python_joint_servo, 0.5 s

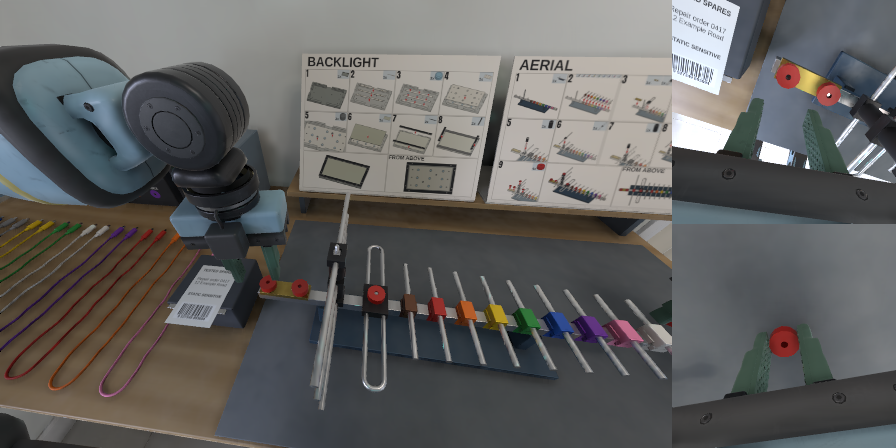R joints 140 82 -112 93 -87 88 9, 450 -555 52, 0 0 -100, 1 -100 0, 27. L joints 134 40 -83 122 109 -97 -86, 393 141 165, -2 -1 -100, 17 -99 1, 40. Torso joints 371. Base. Camera 210 8 430, 74 7 -67, 10 -99 0
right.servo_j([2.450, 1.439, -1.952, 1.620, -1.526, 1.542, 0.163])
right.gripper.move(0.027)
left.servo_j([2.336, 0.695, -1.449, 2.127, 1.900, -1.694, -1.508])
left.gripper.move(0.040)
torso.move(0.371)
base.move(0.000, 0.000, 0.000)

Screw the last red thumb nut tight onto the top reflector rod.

right.servo_j([2.451, 1.440, -1.952, 1.620, -1.527, 1.543, 0.162])
right.gripper.move(0.001)
left.servo_j([2.305, 0.697, -1.491, 2.091, 1.820, -1.667, -1.593])
